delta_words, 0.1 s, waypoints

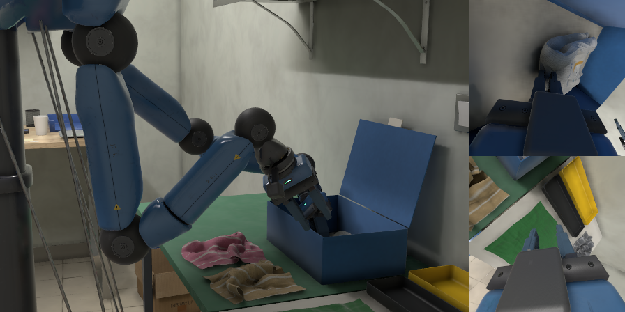R 160 325 1122, 54 82 19, 84 -52 -15, 38. L 239 502 1504, 21 80 -56, 25 -60 -76, 12. Base. Camera 1334, 0 18 98, 100 0 0

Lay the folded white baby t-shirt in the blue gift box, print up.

R up 1 L right 2 up 3 near 4 tipaway 1 tipleft 1 open 20
